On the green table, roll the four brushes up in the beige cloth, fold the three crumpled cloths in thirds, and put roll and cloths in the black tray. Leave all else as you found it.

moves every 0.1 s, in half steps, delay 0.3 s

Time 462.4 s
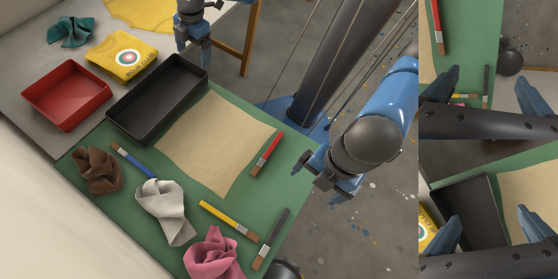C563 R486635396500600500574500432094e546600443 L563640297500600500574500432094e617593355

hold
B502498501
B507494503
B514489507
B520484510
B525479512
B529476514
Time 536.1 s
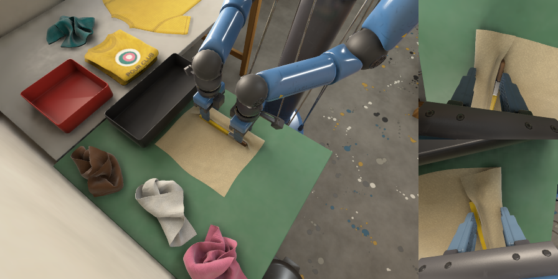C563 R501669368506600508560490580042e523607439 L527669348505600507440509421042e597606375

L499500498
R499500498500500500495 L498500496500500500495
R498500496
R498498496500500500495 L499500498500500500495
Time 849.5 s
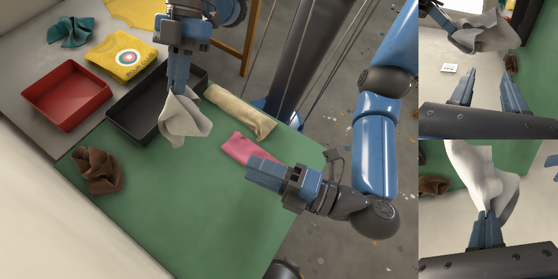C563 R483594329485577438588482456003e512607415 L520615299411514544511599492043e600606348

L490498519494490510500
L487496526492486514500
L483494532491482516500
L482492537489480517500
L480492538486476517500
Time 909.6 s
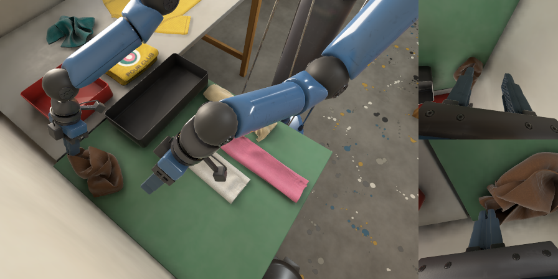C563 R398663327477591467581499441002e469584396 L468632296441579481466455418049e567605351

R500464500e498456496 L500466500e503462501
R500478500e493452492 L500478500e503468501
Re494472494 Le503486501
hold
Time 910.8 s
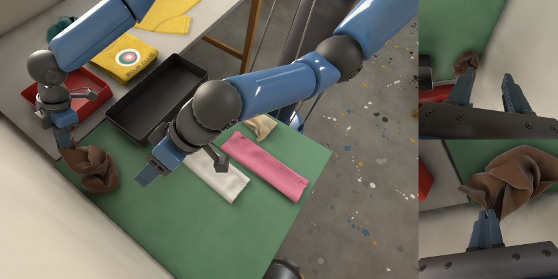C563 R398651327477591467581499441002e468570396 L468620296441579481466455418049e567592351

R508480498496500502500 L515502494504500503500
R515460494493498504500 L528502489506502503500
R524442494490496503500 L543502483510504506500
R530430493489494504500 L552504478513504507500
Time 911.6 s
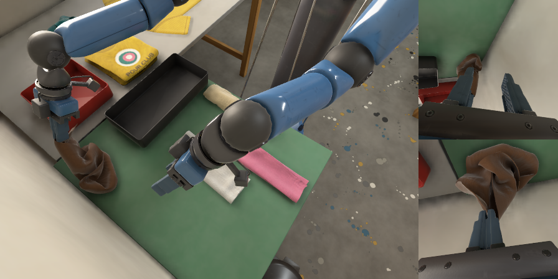C563 R404637325475588459583498444002e477583402 L478622292437577490466461415049e573595349

R541440487493492504500 L546504484513504507500
R542442486494492506500 L546504484513506507500
R546442484494490506500 L544504485513506507500
R549444485494488506500 L542504486514504508500
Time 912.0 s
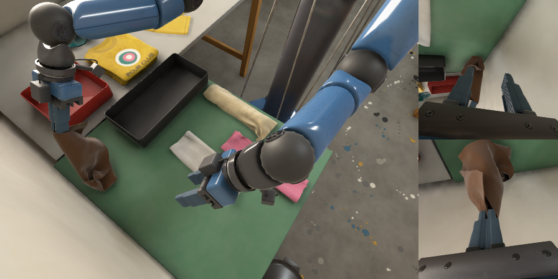C563 R413622323475584452585496448002e483589405 L490623288432573500465468412049e580597347

R550446484494488506500 L542504486514504508500
R552448483496490505500 L541504487511506508500
R555454484496490505500 L539502488511506508500
R558458485497488506500 L537504489513504507500
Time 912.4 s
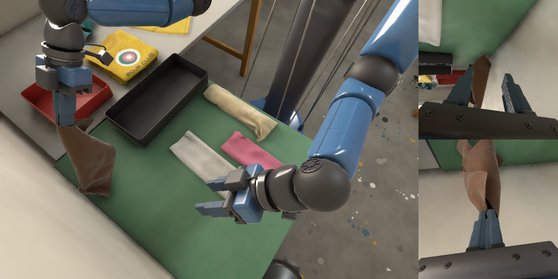C563 R423610319475580446589498455002e488592406 L499624284428569510463475410049e585597344

R560462485497488506500 L536504492513504507500
R561466487496488505500 L536504494511506508500
R568470488497488504500 L536504494512506509500
R578472489497486504500 L537506496512506509500
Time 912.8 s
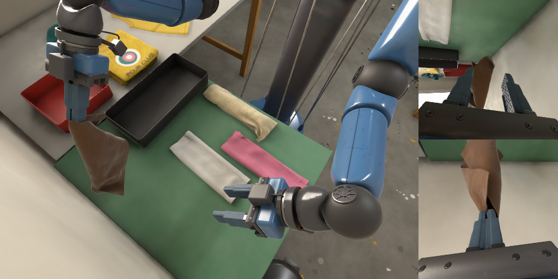C563 R437599315476577441593501463002e493594404 L509625282424562520461482410049e590597340

R584474491496486505500 L538506495512506509500
R585476493496486505500 L537506496512506509500
R580478493496488505500 L533504498511506508500
R574482494496488505500 L530504500508506507500
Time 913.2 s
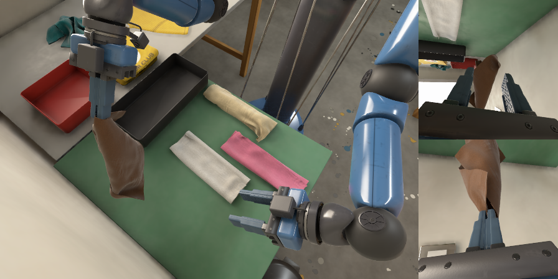C563 R454592313479575437596504473002e500596405 L517627280421554529458487410049e594596337

R559486495497490504500 L522504499507504505500
R544490497498494501500 L514504501507502505500
R524496498498496501500 L507500501
hold
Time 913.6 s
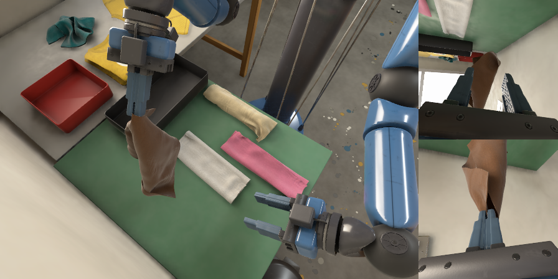C563 R469589312482573434598506480002e505598405 L523628280420548535455491411049e596595335

hold
hold
hold
hold
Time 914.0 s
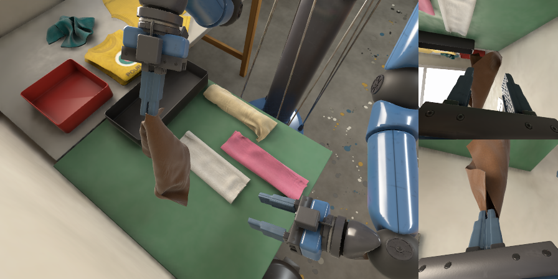C563 R473588311483572433598507482002e507599406 L524628280419546537455492411049e597595334

hold
hold
hold
hold
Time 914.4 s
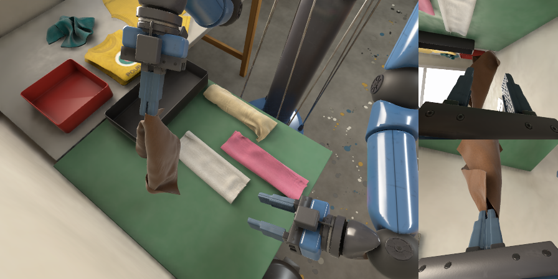C563 R473588311483572433598507482002e507599406 L524628280419546537455492411049e597595334

hold
hold
hold
hold
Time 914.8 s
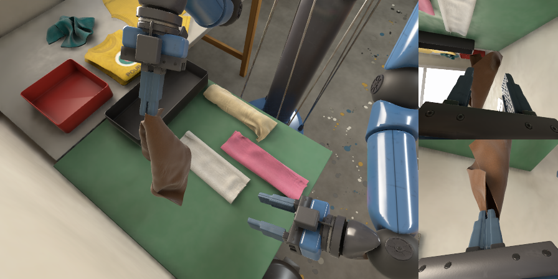C563 R473588311483572433598507482002e507599406 L524628280419546537455492411049e597595334

hold
hold
hold
hold
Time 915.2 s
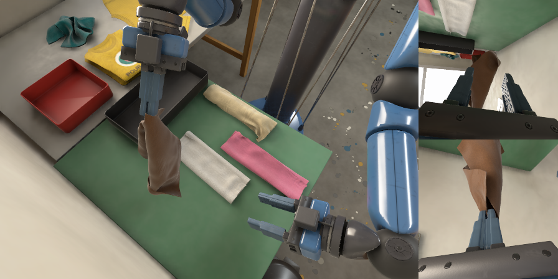C563 R473588311483572433598507482002e507599406 L524628280419546537455492411049e597595334

hold
hold
hold
hold
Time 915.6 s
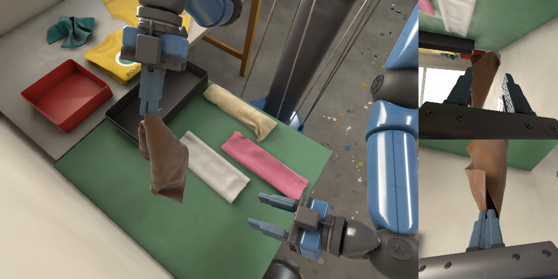C563 R473588311483572433598507482002e507599406 L524628280419546537455492411049e597595334

hold
hold
hold
hold
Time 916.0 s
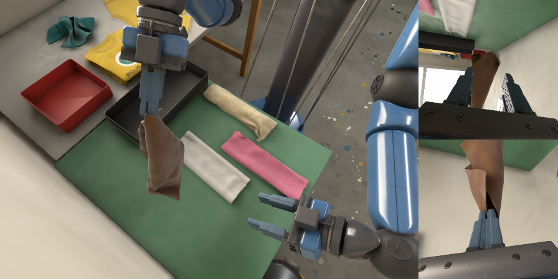C563 R473588311483572433598507482002e507599406 L524628280419546537455492411049e597595334

hold
hold
hold
hold
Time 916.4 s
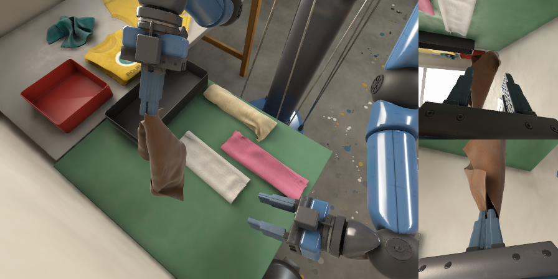C563 R473588311483572433598507482002e507599406 L524628280419546537455492411049e597595334

hold
hold
hold
hold
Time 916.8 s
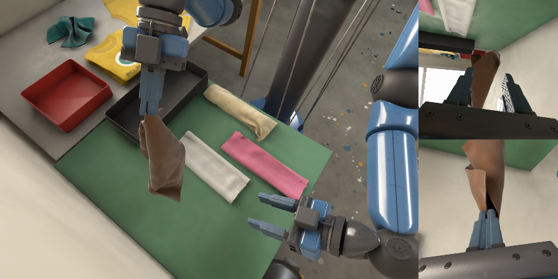C563 R473588311483572433598507482002e507599406 L524628280419546537455492411049e597595334

hold
hold
hold
hold
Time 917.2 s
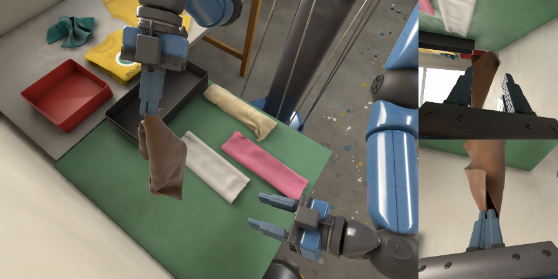C563 R473588311483572433598507482002e507599406 L524628280419546537455492411049e597595334

hold
hold
hold
hold
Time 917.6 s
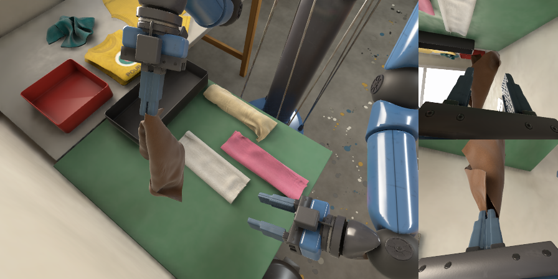C563 R473588311483572433598507482002e507599406 L524628280419546537455492411049e597595334

hold
hold
hold
hold
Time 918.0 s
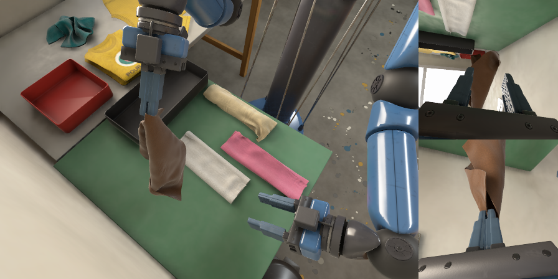C563 R473588311483572433598507482002e507599406 L524628280419546537455492411049e597595334

hold
hold
hold
hold
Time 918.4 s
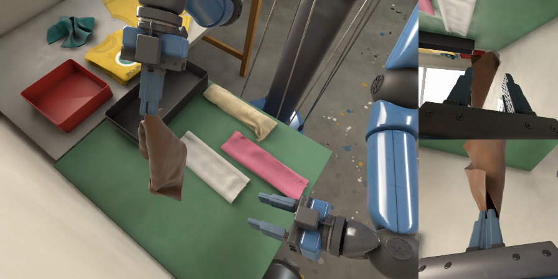C563 R473588311483572433598507482002e507599406 L524628280419546537455492411049e597595334

hold
hold
R501498502500504496500 L498500505
R501498502500510491500 L497498511501496502500
R500498500499512489500 L496498514501494502500
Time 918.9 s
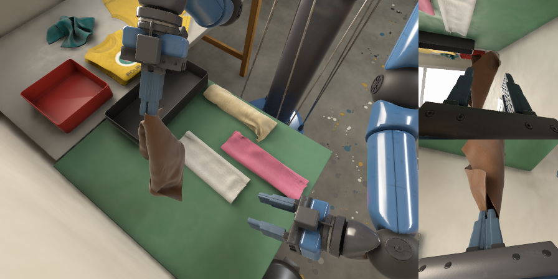C563 R473588311483572433598507482002e507599406 L524628280419546537455492411049e597595334

R500500500500514487500 L494498515501494502500
R501500502499518485500 L492496515500492504500
R500500500498520483500 L492496518500492504500
R500498500497520481500 L493496520502492504500
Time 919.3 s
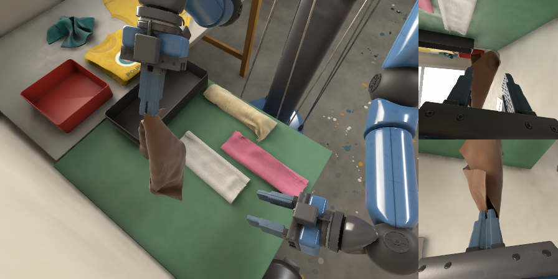C563 R473588311483573433597502476002e507598405 L524628282418545535457492410049e597597337

R500498500498522480500 L491496521502490504500
R501500502498524480500 L490498524502488504500
R501500502497526479500 L490496524502488504500
R500498500497528479500 L490494524503490505500
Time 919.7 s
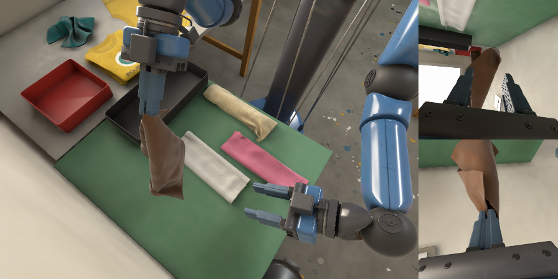C563 R473588311482574435592489463002e507598404 L522627285415543531463492408049e598600343

R500498500497528479500 L491494525503490505500
R500500500497528477500 L489496526502488504500
R500500500497528477500 L489496526503488505500
R500498500497530479500 L489496526503488505500
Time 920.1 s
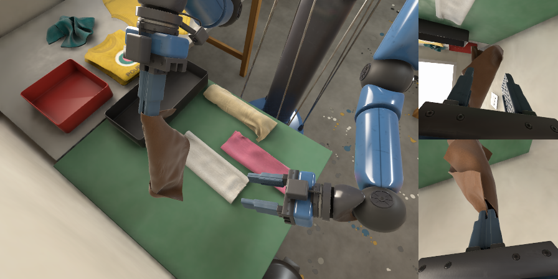C563 R473588311482576437580474446002e507597403 L520626291411540524471492405049e600604351

R501498502496530480500 L489496526503488505500
R501498502496530480500 L488496525503488505500
R500500500497530479500 L488496525503488505500
R500500500497528479500 L488494525503488505500
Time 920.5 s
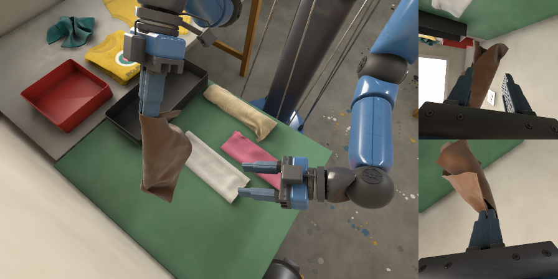C563 R473588311481578440558459429002e507596401 L517625297408536515481494402049e603608362

R500500500496528480500 L490496524503488505500
R500498500497528481500 L490496524503490505500
R501498502498526483500 L490496524503490505500
R501498502496524484500 L491496521502490504500
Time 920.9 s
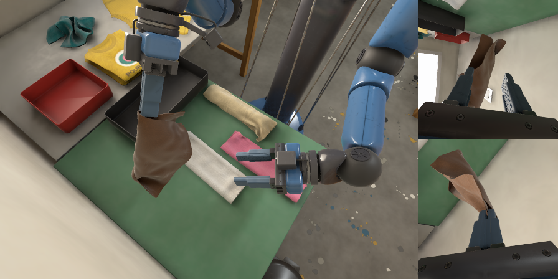C563 R473588311480579442536451421002e507595400 L515624302406533508490495401049e605609368

R500498500497522486500 L493496520502490504500
R500498500498520488500 L493496517502492504500
R500500500498520488500 L493498517502494504500
R500500500498518488500 L494498515502494504500
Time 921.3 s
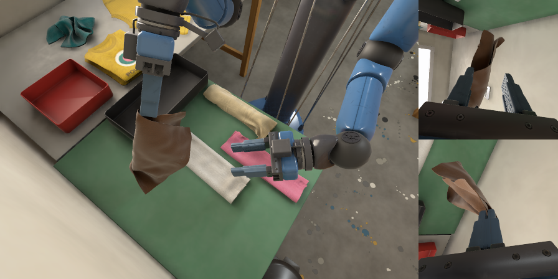C563 R473588311480580444512445417002e507595399 L512624307405530501498497400049e608610375

R500500500497514490500 L496498514504494503500
R500500500499512494500 L496498509501496502500
R501500502500508496500 L497498506501498502500
R501500502499504498500 L500500504501498502500
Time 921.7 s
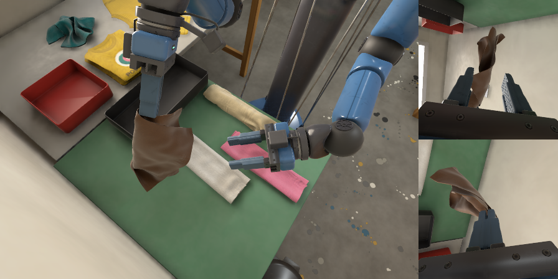C563 R473588311479581446493443418002e506594398 L511623311404527496504499400049e611610380

L501500502
hold
R500498500
hold
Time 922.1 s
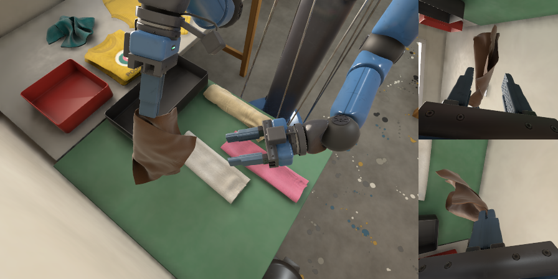C563 R473588311479582446487443419002e507594398 L510623312404526494506500400049e612610381

hold
hold
hold
hold
